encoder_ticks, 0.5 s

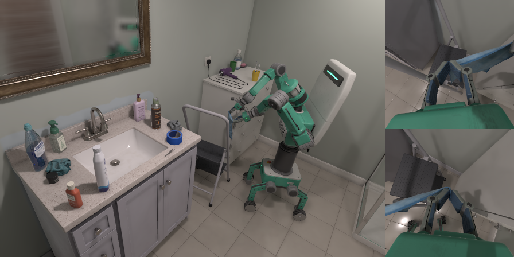R joints 155 -2 29 113 110 39 95, 530 -156 810, 55 -22 -81, -27 -96 7, 3. L joints 141 1 55 120 -114 -59 137, 494 4 809, 81 -5 -59, 7 -98 18, 2. Torso joints 31. Base. Camera 634 1697 1742, 10 -84 -53, -98 -16 7
3814,2030,2380,3334,3300,2488,3126,3,3653,2058,2673,3408,751,1373,3603,2,31,0,0,2048

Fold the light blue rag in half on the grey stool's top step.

3812,2031,2382,3333,3300,2490,3126,0,3653,2058,2673,3409,752,1373,3603,0,31,0,0,2048
